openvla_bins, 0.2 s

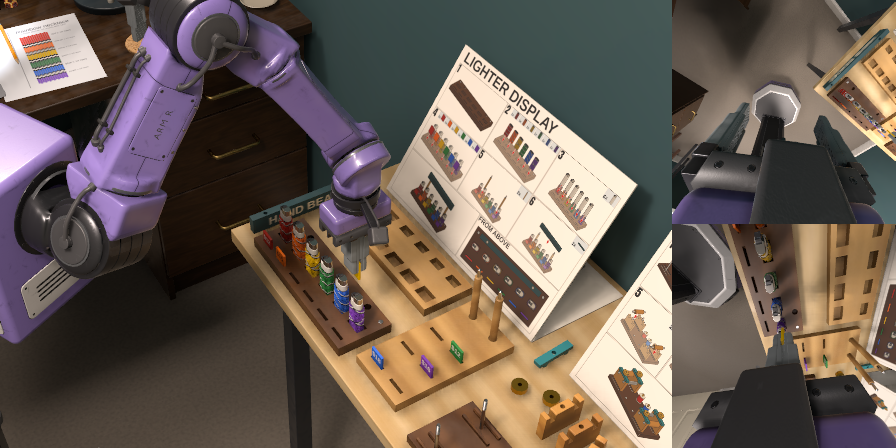R 29 56 1512, 1 72 69, 86 -36 37, 3. L -275 -295 1615, 0 72 69, 86 35 -37, 94. Base. Camera 1225, 0 -72 -69

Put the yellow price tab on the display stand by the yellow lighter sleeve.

99 117 151 128 128 128 0 128 128 128 128 128 128 255 128 128 128
